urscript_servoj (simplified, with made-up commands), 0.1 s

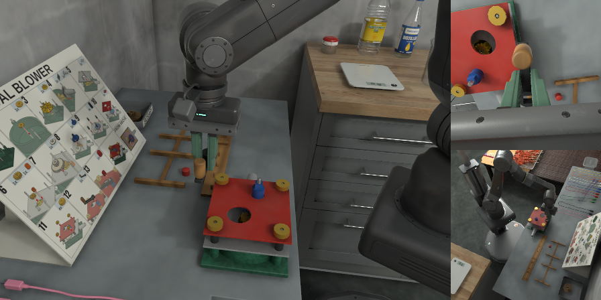R joints -44 32 90 0 57 -70, 442 274 163, 0 0 -100, 92 40 0, 13. Torso joints 472. Base. Camera 145 662 514, 46 -70 -55, -82 -57 3
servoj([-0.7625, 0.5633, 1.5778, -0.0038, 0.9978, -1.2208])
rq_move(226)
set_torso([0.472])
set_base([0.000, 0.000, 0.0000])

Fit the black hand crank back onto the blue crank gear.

servoj([-0.8228, 0.4609, 1.7466, -0.0026, 0.9369, -1.2358])
rq_move(255)
set_base([0.000, 0.000, -0.0001])
